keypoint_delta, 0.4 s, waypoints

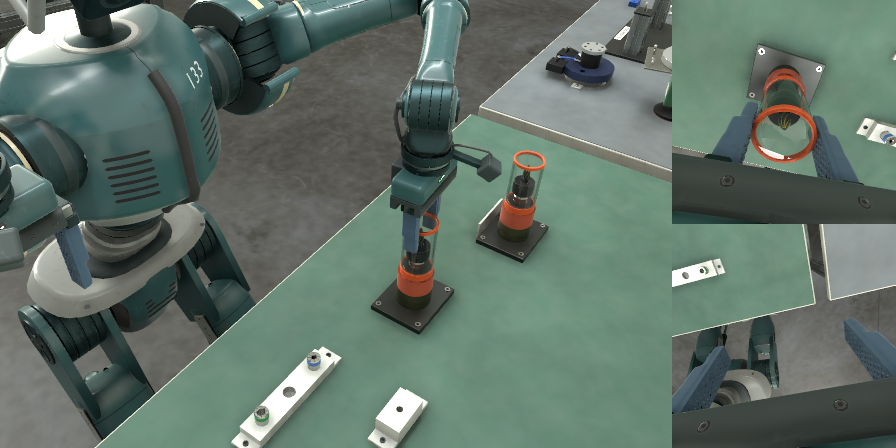R -276 424 380, 0 100 0, -60 0 -80, 110. L 122 620 710, 2 100 0, -55 1 -84, 50. Base. Camera 767, 0 65 76, 100 0 0

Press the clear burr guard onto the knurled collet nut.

R499500500 L501497499485500482511500522 B500500500
